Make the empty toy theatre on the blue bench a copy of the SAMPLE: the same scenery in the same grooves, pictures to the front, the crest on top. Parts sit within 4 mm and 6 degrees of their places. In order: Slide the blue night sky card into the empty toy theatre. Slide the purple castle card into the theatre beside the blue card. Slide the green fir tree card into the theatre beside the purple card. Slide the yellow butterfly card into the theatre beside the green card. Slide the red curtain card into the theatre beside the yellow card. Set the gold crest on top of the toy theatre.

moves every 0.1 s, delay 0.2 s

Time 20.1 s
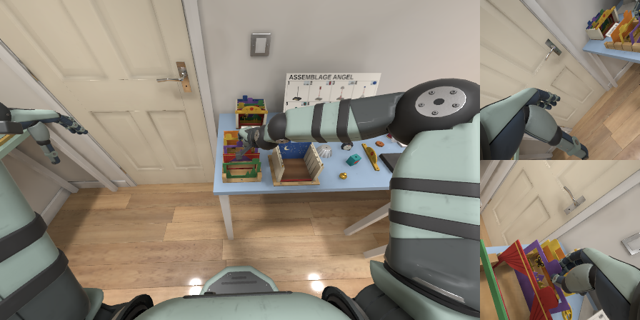C550 R505613363495598522461478589009t514540602i517564605m503559605r492527557e565533298 L396567320501600500503500400081t513510603i518411604m503411605r489410602e450508267

hold
hold
Rt503515492i501496501m500496501
hold
Rt503513492i501496500
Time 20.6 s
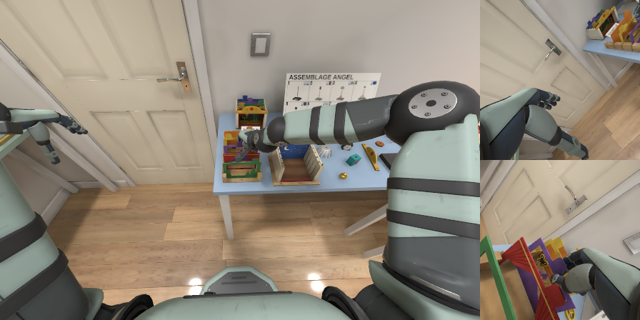C550 R505614363495597522461478589006t514542602i517563606m503559605r492527557e565534298 L396567320501600500503500400081t513510603i518411604m503411605r489410602e450508267

Rt503510492i500494499m500495499
Rt503511491i500493499m500494499
Rt503513489
Rt502513488
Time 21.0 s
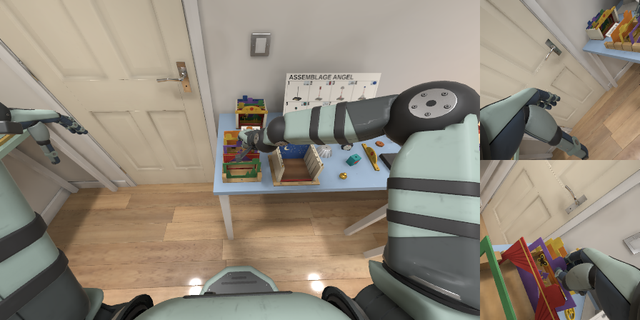C550 R505614363495597522461478589000t518552595i518562606m503556607r492527557e565534298 L396567320501600500503500400081t513510603i518411604m503411605r489410602e450508267

Rt501513489
Rt500512490i499492499m501495498
hold
hold
R501492499
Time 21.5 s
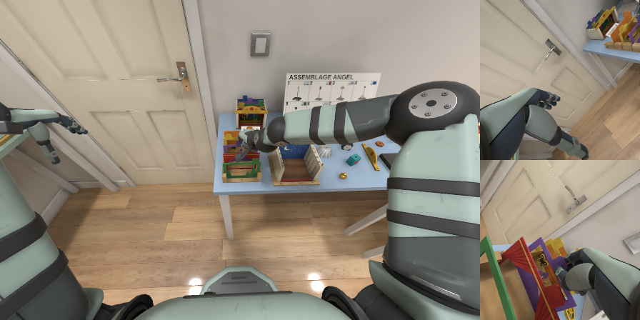C550 R505614363495597522461478589000t518553595i518562606m503556606r492527557e565534298 L396567320501600500503500400081t513510603i518411604m503411605r489410602e450508267

R501483499
R501468498
R501456498
R502448499
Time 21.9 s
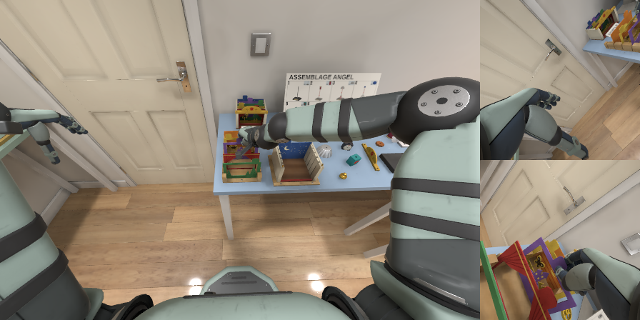C550 R505605363495597522461478589000t518553595i518562606m503556606r492527557e566530295 L396567320501600500503500400081t513510603i518411604m503411605r489410602e450508267

R506446499e508482482
R520451498
R535462497
R548477496
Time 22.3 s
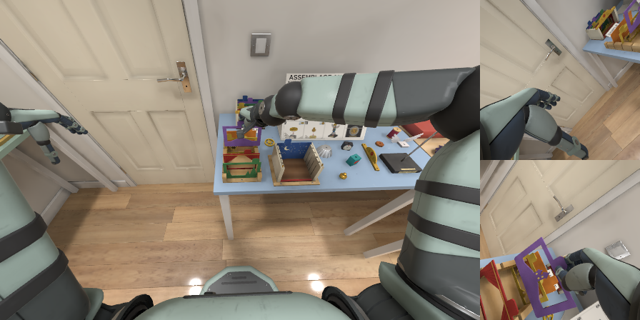C550 R508586363495597522461478589000t518553595i518562606m503556606r492527557e571522287 L396568320501600500503500400081t513510603i518411604m503411605r489410602e450508267

R554490495
R556497495
R557499496
R557499495e539517480
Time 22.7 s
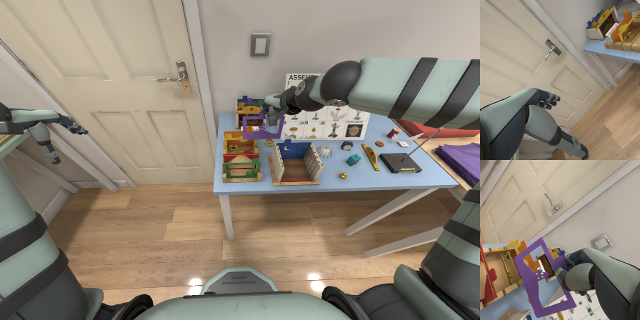C550 R533580361495597522461478589000t518553595i518562606m503556606r492527557e587523278 L396568320501600500503500400081t513510603i518411604m503411605r489410602e449508267

R555501495
R549509496
R540516497
R524519497500499499500
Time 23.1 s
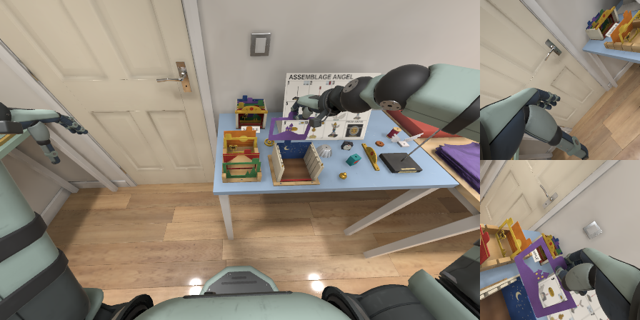C550 R555583360494597522461478589000t518553595i518562606m503556606r492527557e602530269 L396567320501600500503500400081t513510603i518411604m503411605r489410602e449508267

R510516498
R501509499
R499503499
hold
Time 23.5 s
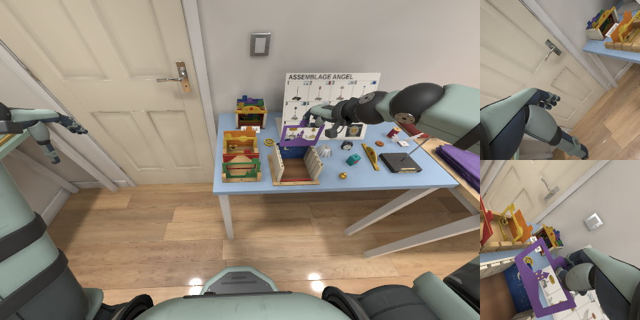C550 R559588359495598522460478589000t518553595i518562606m503556606r492527557e607534267 L396567320501600500503500400081t513510603i518411604m503411605r489410602e449508267

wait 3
R499499499
R498499499
hold
hold
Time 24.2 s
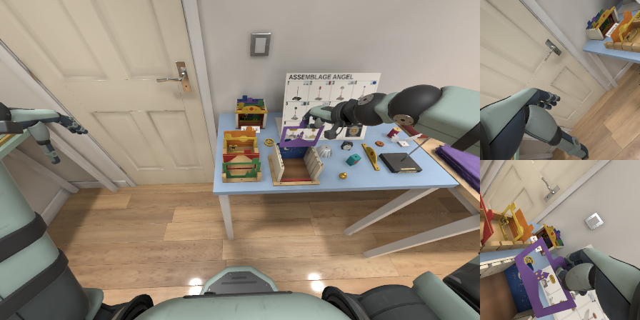C550 R559589359495598522460478589000t518553595i518562606m503556606r492527557e607534268 L396567320500600500503500400081t513510603i518411604m503411605r489410602e449508267

hold
R500500499501500501500
R501501499502499502500
R501504499
R501506499501499501500
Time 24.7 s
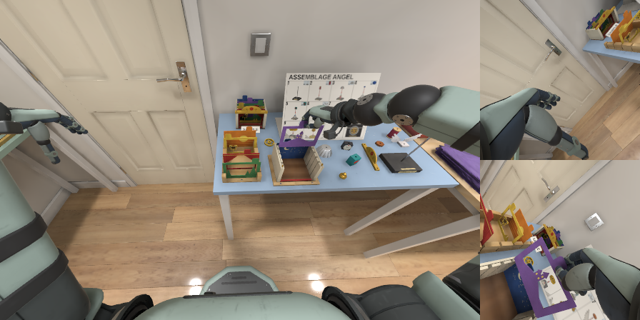C550 R559589359494597522460477589000t518553595i518562606m503556606r492527557e608535267 L396567320501600500503500400081t513510603i518411604m503411605r489410602e449508267

R500508499
R499508499 L499500499
R499509499
R500512499
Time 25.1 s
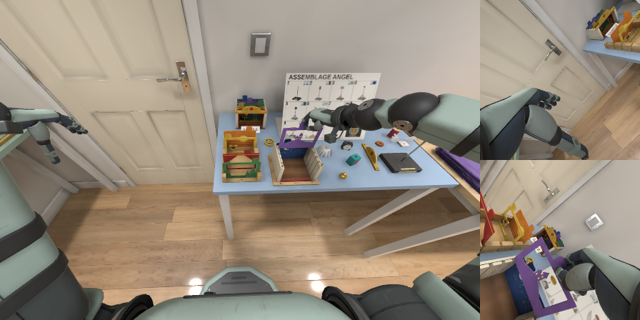C550 R559592359493597523459476588000t518553595i518562606m503556606r492527557e609537268 L396567320500600500503500400081t513510603i518411604m503411605r489410602e449508267

R500520499
R499527499
R500531499
R500531499
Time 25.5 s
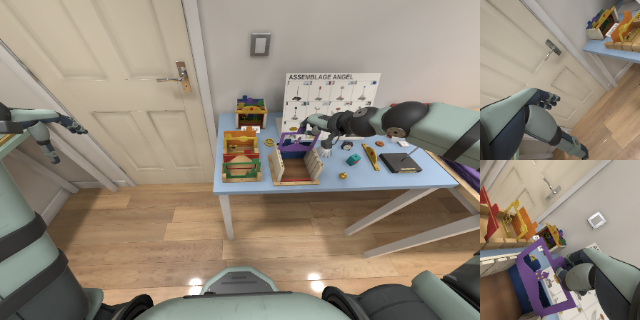C550 R559601359493597523459476588000t518553595i518562606m503556606r492527557e609540270 L396567320500600500503500400081t513510603i518411604m503411605r489410602e449508267

R499527499
R499519499
R499512499
R499508498e502507503
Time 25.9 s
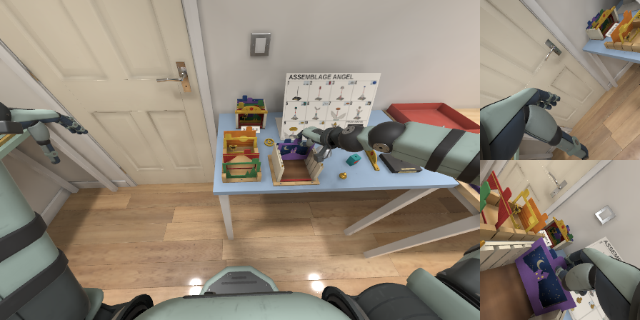C550 R559611359493597523459476588000t518553595i517562606m503556606r492527557e610544273 L396567320500600500503500400081t513510603i518411604m503411605r489410602e449508267

hold
R500501499
hold
hold
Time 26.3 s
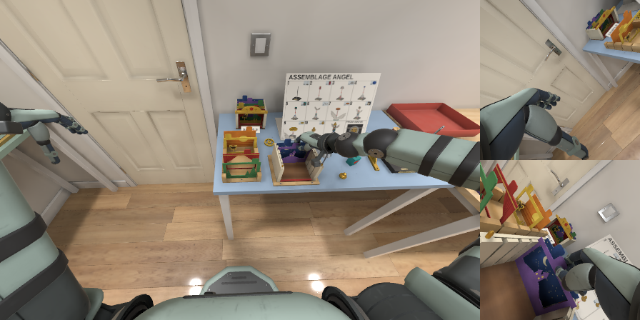C550 R559615359493597524459476588000t518553595i517562606m503556606r492527557e611546273 L396567320500600500503500400081t513510603i518411604m503411605r489410602e449508267

Rt497491505i500503499m500501500
Rt496484508m500502500
Rt495484508m500503500
Rt496484507
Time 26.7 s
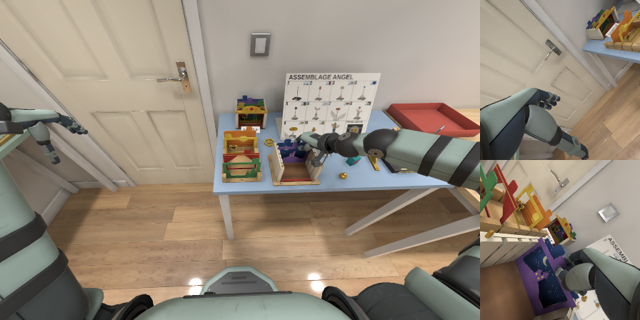C550 R559615359493597524459476588000t516548598i517563606m503557606r492527557e611546273 L396567320500600500503500400081t513510603i518411604m503411605r489410602e449508267

Rt499496502i500499500m500501500
Rt500501500m500500499
Rt501504499
Rt501503499
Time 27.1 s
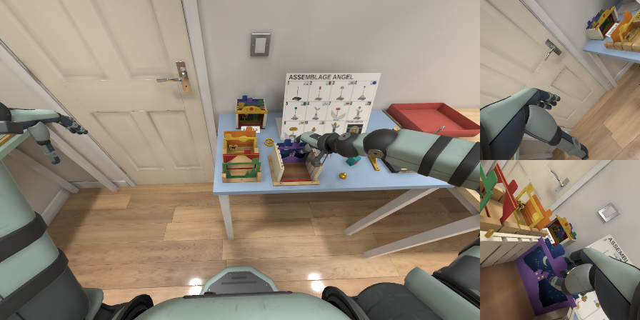C550 R559615359493597523459476588012t513536603i517564605m503558606r492527557e611546273 L396567320500600500503500400081t513510603i518411604m503411605r489410602e449508267

R499499499
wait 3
R500493499
R500485498
R497473498
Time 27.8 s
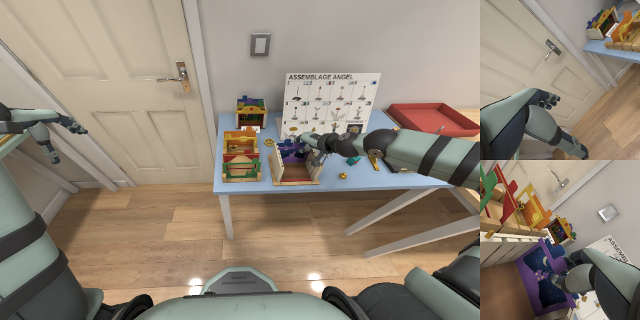C550 R559615359493597523459476588009t514539602i517563605m503558605r492527557e611546273 L396567320500600500503500400081t513510603i518411604m503411605r489410602e449508267

R492466496
R477472489
R462484482499500499500
R454494479
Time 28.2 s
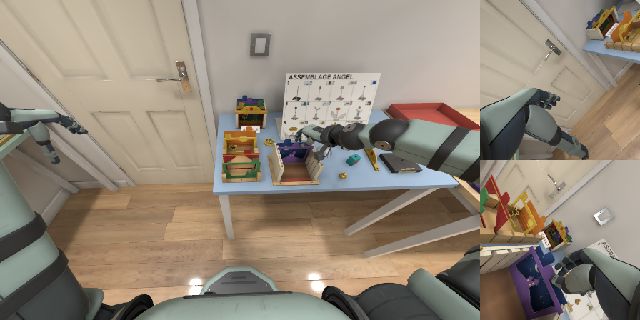C550 R557603359493597524459475588009t514539602i517564605m503558605r492527557e609540271 L396567320500600500503500400081t513510603i518411604m503411605r489410602e449508267

R452498479499501499500
R451500478
R452501478e465481517
R456502479500500499500e464484517
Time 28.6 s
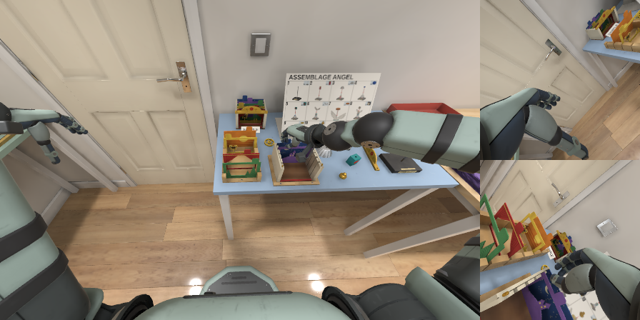C550 R537601350494597522460477589009t514539602i517564605m503558605r492527557e597530276 L396567320500600500503500400081t513510603i518411604m503411605r489410602e449508267

R462504482
R475507488499500500500
R487509493
R496506497
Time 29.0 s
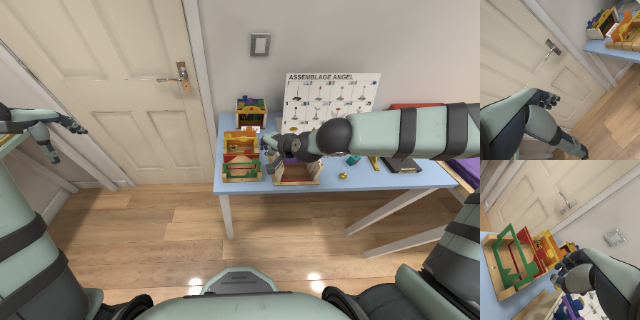C550 R519603342495597522460478589009t514539602i517564605m503558605r492527557e584524282 L396568320501600500503500400081t513510603i518411604m503411605r489410602e450508267

hold
hold
hold
hold
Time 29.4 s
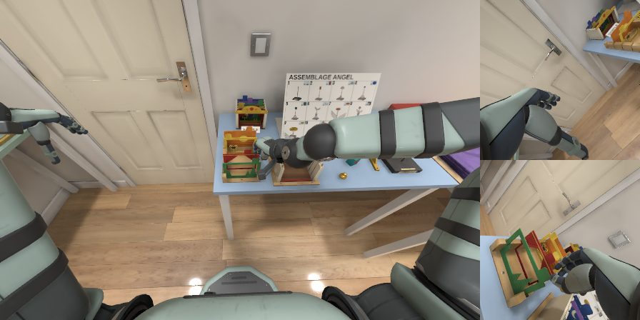C550 R518604342495598521460478589009t514539602i517564605m503558605r492527557e582524283 L396567320501600500503500400081t513510603i518411604m503411605r489410602e449508267

hold
hold
R501500499
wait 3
R500504499
R499509498500501500500
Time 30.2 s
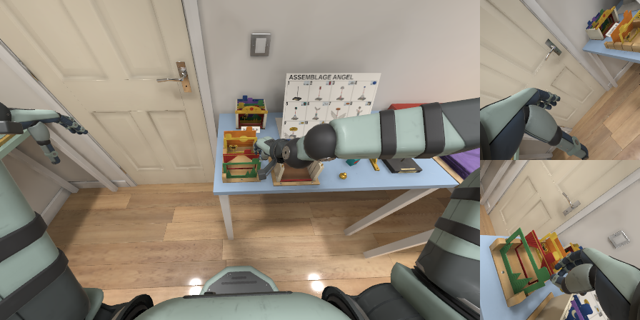C550 R518605342495598521460478589009t514539602i517564605m503558605r492527557e583525283 L396567320501600500503500400081t513510603i518411604m503411605r489410602e449508267

R499517498
R499521498
R500519498
R501513498
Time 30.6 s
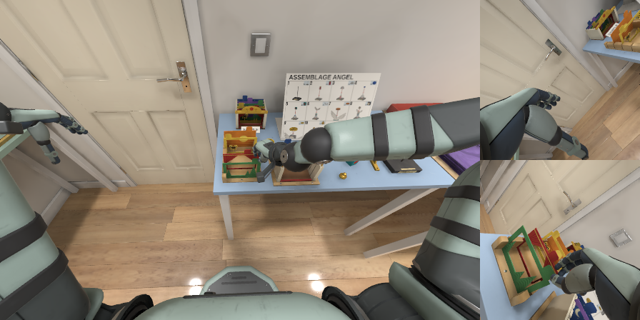C550 R518611341495598521460479589009t514539602i517564605m503558605r492527557e581527287 L396567320501600500503500400081t513510603i518411604m503411605r489410602e449508267

R501506498
hold
R500499498
hold
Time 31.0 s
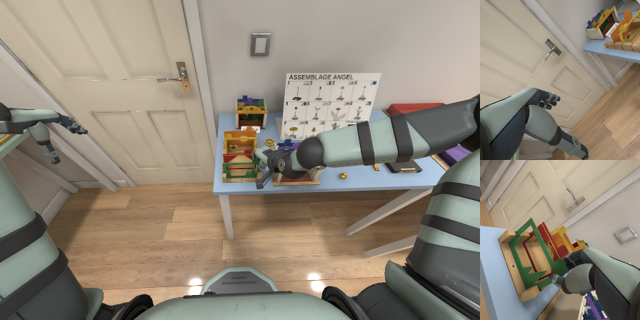C550 R518615341495598521460479589009t514539602i517564605m503558605r492527557e580529289 L396567320501600500503500400081t513510603i518411604m503411605r489410602e449508267

Rt502509495i500495500m500496500
Rt503516491i501496500
Rt503516491m500496500
Rt503512492i500496501m500497500
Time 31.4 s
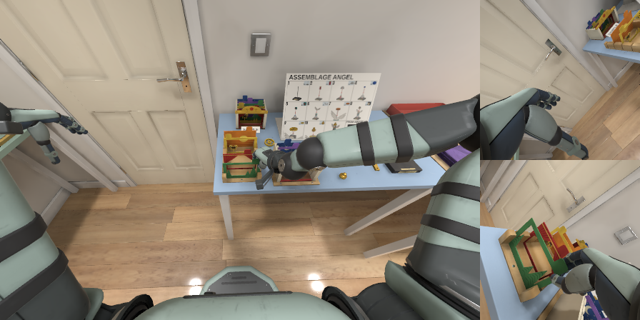C550 R518615341495598521460479589003t515543600i517562605m503557605r492527557e580529289 L396567320501600500503500400081t513510603i518411604m503411605r489410602e449508267

Rt503514489i500497501m500495500
Rt503514488m500495499
Ri500493499
Rt501512489m500494498
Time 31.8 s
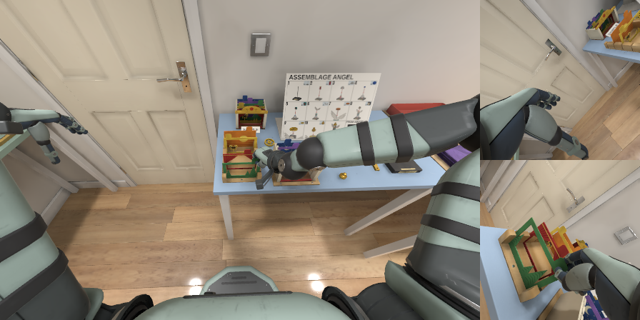C550 R518615341495598521460478589000t518552595i518562607m503556607r492527557e580529289 L396567320501600500503500400081t513510603i518411604m503411605r489410602e449508267

hold
Rt500511490
hold
hold
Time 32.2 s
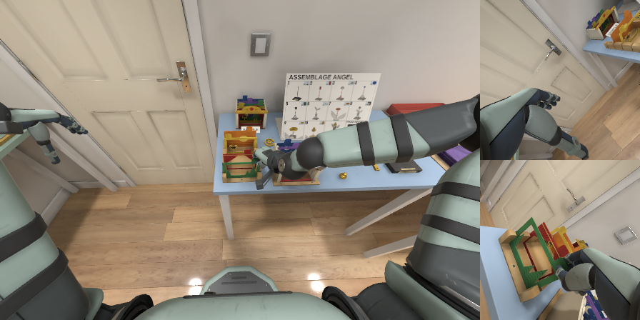C550 R518615341495598521460479589000t518553594i518562607m503556607r492527557e580529289 L396567320501600500503500400081t513510603i518411604m503411605r489410602e449508267

R500492499
R500483499
R500469499
R501456499
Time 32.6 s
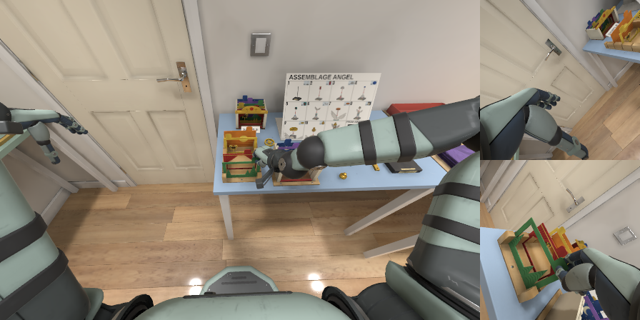C550 R518612341495598521460478589000t518553594i518562607m503556607r492527557e581527287 L396568320501600500503500400081t513510603i518411604m503411605r489410602e449508267

R503447500e509482473
R506445501e512486473
R519452504e520494474
R534462507e528503476
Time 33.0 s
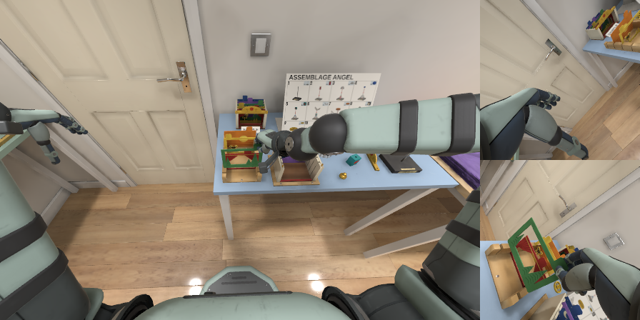C550 R519591341495598521460478589000t518553594i518562607m503556607r492527557e585520276 L396568320501600500503500400081t513510603i518411604m503411605r489410602e449508267

R547477510e535513480
R554490512e536521484
R556498513
R556499513
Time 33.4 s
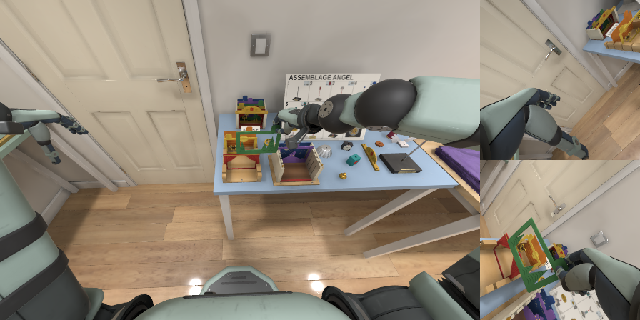C550 R540580346495598521460478589000t518553594i518562607m503556607r492527557e598524266 L396568320501600500503500400081t513510603i518411604m503411605r489410602e449508267

R554499512e528527490
R553500512e525530493
R549509511
R540517509
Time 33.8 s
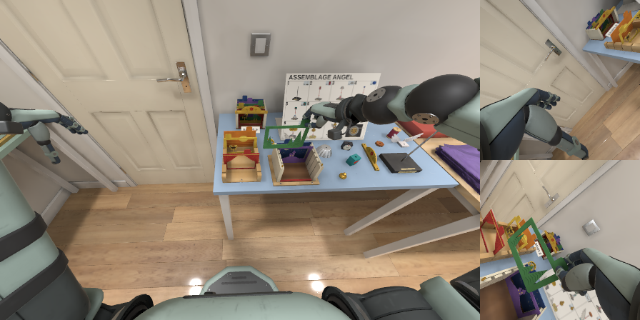C550 R563581352494598521460478589000t518553594i518562607m503556607r492527557e611536261 L396567320501600500503500400081t513510603i518411604m503411605r489410602e449508267

R524518505
R509516502
R501509499
hold
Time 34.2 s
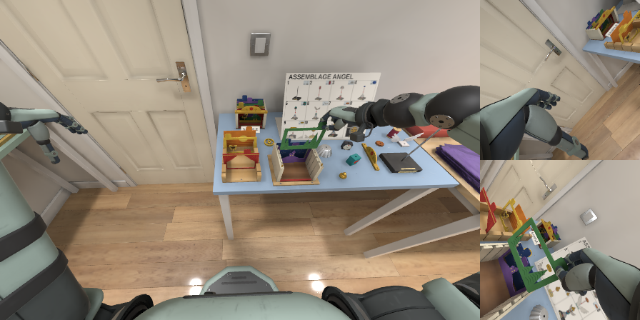C550 R572588354495598521460478589000t518553594i518562607m503556607r492527557e615543260 L396567320500600500503500400081t513510603i518411604m503411605r489410602e449508267

R499499499
hold
hold
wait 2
R498498499
